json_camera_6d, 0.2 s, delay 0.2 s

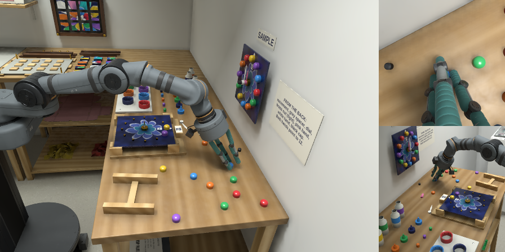R 149 127 918, 46 78 43, 36 27 -89, 28. Camera 591, 6 -85 -52
{"arm": {"position": [0.149, 0.127, 0.918], "rotation": [0.809, -0.567, 0.155, 0.362, 0.274, -0.891], "gripper": 0.028}}

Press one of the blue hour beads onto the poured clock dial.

{"arm": {"position": [0.132, 0.098, 0.907], "rotation": [0.809, -0.567, 0.155, 0.363, 0.273, -0.891], "gripper": 0.018}}
